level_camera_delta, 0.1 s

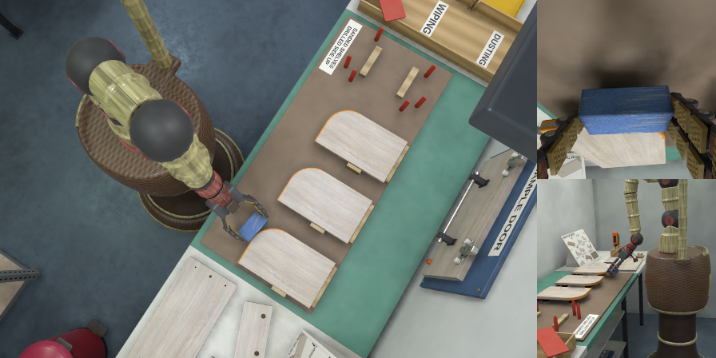R -60 1351 107, 48 77 -42, 66 0 75, 89. Base. Camera 1417, 0 98 18, 100 0 0

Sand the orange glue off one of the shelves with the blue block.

R474499460499490499487
